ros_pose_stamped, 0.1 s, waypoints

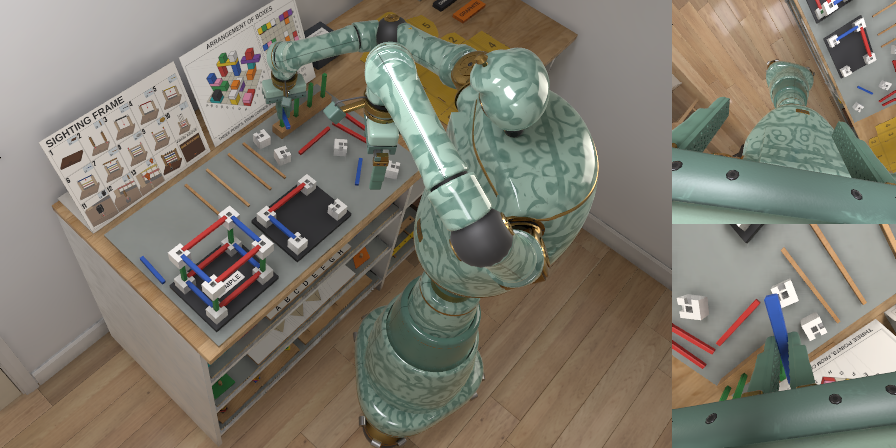R 473 -423 189, -1 0 -100, 96 28 -1, 11. L 326 122 674, 0 0 -100, 0 -100 0, 110. Base. Camera 508 889 1612, -10 -55 -83, -100 5 9
right_pose: {position: {x: 0.4731, y: -0.4228, z: 0.1889}, orientation: {x: -0.599, y: -0.800, z: 0.001, w: 0.003}}
right_gripper: {position: 0.0108}
left_pose: {position: {x: 0.3258, y: 0.1225, z: 0.6742}, orientation: {x: 1.000, y: 0.000, z: -0.002, w: 0.000}}
left_gripper: {position: 0.1100}
base: {forward: 0.0000, left: 0.0000, turn_left: 0.000}

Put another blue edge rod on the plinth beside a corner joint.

right_pose: {position: {x: 0.4683, y: -0.4175, z: 0.1989}, orientation: {x: -0.598, y: -0.802, z: 0.001, w: 0.005}}
right_gripper: {position: 0.0000}
left_pose: {position: {x: 0.3257, y: 0.1227, z: 0.6741}, orientation: {x: 1.000, y: 0.001, z: -0.001, w: 0.001}}
base: {forward: -0.0002, left: -0.0003, turn_left: 0.000}
